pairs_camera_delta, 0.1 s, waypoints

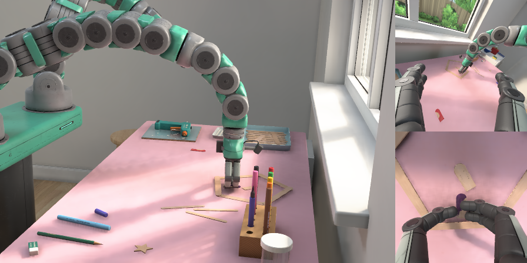R 94 156 1470, -3 96 27, -2 27 -96, 8, tips 0 -15 130, 12 6 128, -12 13 131. L 13 -210 1731, 44 49 -75, -77 -22 -60, 126, tips 0 75 145, 12 -74 147, -12 -74 147. Camera 545, 3 -96 -27

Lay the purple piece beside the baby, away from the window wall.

R: position x=-1 y=+1 z=+0 rotation rx=+0.1 ry=+0.3 rz=-0.8 grip=-3 thumb thumb_x=+0 thumb_y=+1 thumb_z=+0 index index_x=+0 index_y=+0 index_z=+0 middle middle_x=+0 middle_y=+0 middle_z=+1 | L: position x=+0 y=+0 z=+0
